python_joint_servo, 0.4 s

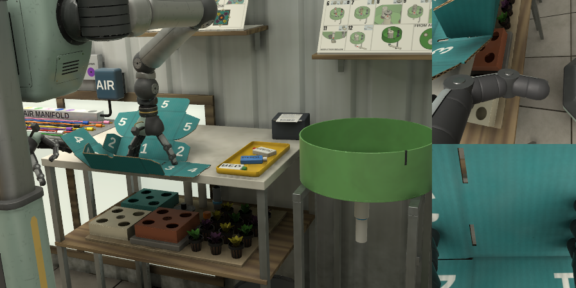R joints 91 14 -123 97 -57 -3 77, 466 -58 837, 0 0 -100, -10 100 0, 126, tips 0 -76 145, 23 74 146, 0 74 147, -23 74 146. L joints 38 83 -105 125 8 3 95, 319 200 849, 38 -70 -60, -89 -12 -43, 126, tips 0 98 131, 23 22 112, 0 -80 144, -23 -76 145. Torso joints 800. Base. Camera -975 -1035 1371, 85 44 -28, 44 -89 -6
right.servo_j([1.583, 0.239, -2.149, 1.695, -0.992, -0.060, 1.338])
right.gripper.move(0.126)
right.move_thumb(0.000, -0.076, 0.145)
right.move_index(0.023, 0.074, 0.146)
right.move_middle(0.000, 0.074, 0.147)
right.move_ring(-0.023, 0.074, 0.146)
left.servo_j([0.669, 1.446, -1.827, 2.179, 0.132, 0.045, 1.658])
left.gripper.move(0.126)
left.move_thumb(0.000, 0.098, 0.131)
left.move_index(0.023, 0.022, 0.112)
left.move_middle(0.000, -0.080, 0.144)
left.move_ring(-0.023, -0.076, 0.145)
torso.move(0.800)
base.move(0.000, 0.000, 0.000)

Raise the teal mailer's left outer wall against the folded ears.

right.servo_j([1.568, 0.230, -2.159, 1.682, -0.992, -0.063, 1.338])
right.gripper.move(0.117)
right.move_thumb(0.000, -0.072, 0.147)
right.move_index(0.023, 0.072, 0.147)
right.move_middle(0.000, 0.071, 0.148)
right.move_ring(-0.023, 0.070, 0.148)
left.servo_j([0.883, 1.400, -1.795, 2.098, -0.166, 0.335, 1.929])
left.move_thumb(0.000, 0.099, 0.131)
left.move_index(0.023, 0.022, 0.107)
left.move_middle(0.000, -0.084, 0.141)
